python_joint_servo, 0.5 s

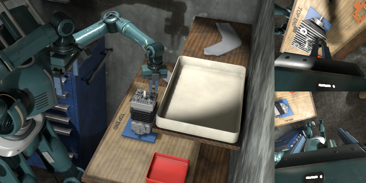R joints 164 32 -117 89 -31 110 -128, 311 -166 527, 0 0 -100, 0 -100 0, 110. L joints 117 49 -115 89 -73 86 -31, 504 286 227, 1 -1 -100, 92 38 1, 13. Torso joints 420. Base. Camera 799 -1071 1240, -21 77 -60, 96 29 3
right.servo_j([2.858, 0.559, -2.039, 1.545, -0.537, 1.927, -2.227])
right.gripper.move(0.110)
left.servo_j([2.042, 0.849, -2.002, 1.561, -1.267, 1.497, -0.540])
left.gripper.move(0.013)
torso.move(0.420)
base.move(0.000, 0.000, 0.000)

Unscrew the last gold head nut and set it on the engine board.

right.servo_j([2.857, 0.556, -2.039, 1.543, -0.537, 1.927, -2.226])
left.servo_j([2.084, 0.971, -2.010, 1.632, -1.292, 1.538, -0.490])
left.gripper.move(0.000)
